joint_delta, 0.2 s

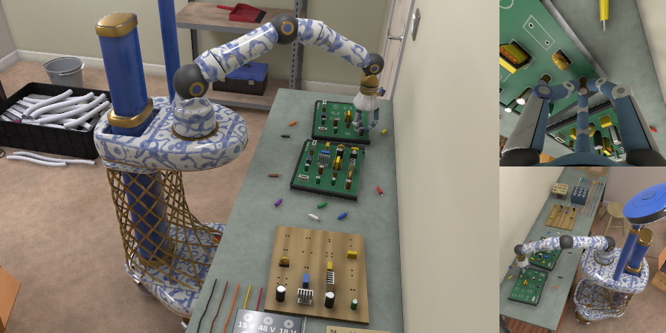R joints -38 62 -28 61 28 62 76, 617 248 55, 1 0 -100, 40 -91 0, 12, tips 0 -13 146, 13 7 146, -12 7 146. Torso joints 538. Base. Camera 517 -1204 940, -17 78 -61, 98 22 0

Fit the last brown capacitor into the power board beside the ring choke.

R494509487499516498492488t500506497i492496496m508495495 B500500500
